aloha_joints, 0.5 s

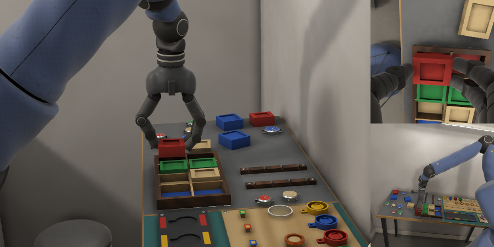R joints 139 18 -128 120 -46 30 -136, 627 -11 74, -1 7 -100, 82 -57 -4, 55, tips 0 -39 176, 15 38 178, -15 38 178. Torso joints 415. Base. Camera -157 -1076 550, 58 75 -32, 78 -62 -5
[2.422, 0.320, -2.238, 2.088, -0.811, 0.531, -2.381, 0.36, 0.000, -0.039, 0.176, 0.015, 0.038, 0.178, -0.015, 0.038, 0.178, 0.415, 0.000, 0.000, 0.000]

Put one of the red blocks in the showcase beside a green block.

[2.414, 0.317, -2.240, 2.088, -0.809, 0.527, -2.388, 0.27, 0.000, -0.027, 0.174, 0.015, 0.029, 0.176, -0.015, 0.028, 0.176, 0.415, 0.000, 0.000, 0.000]
